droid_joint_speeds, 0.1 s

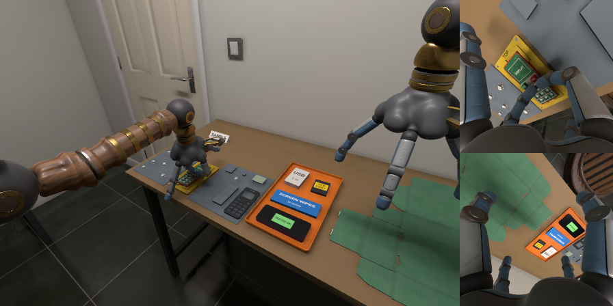R joints 55 76 -109 105 71 -76 -35, 623 -267 1045, 0 0 -100, 0 100 0, 195, tips 0 -110 179, 109 0 179, 0 109 179, -109 0 179. L joints -7 -6 9 101 -8 -83 91, 553 306 835, 20 17 -97, 6 -99 -16, 7, tips 0 13 163, 138 0 165, 0 -13 163, -140 0 163. Torso joints 585. Base. Camera 105 -255 1358, 64 55 -53, 63 -78 -5

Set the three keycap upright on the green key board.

[0.00, 0.00, 0.00, 0.00, 0.00, 0.00, 0.00, 0.00, 0.000, 0.000, 0.000, 0.000, 0.000, 0.000, 0.000, 0.000, 0.000, 0.000, 0.000, 0.000, 0.00, 0.00, 0.00, -0.04, 0.00, 0.04, 0.01, 0.97, 0.000, 0.000, 0.000, 0.000, 0.000, 0.000, 0.000, 0.000, 0.000, 0.000, 0.000, 0.000, 0.000, 0.000, 0.000, 0.00]
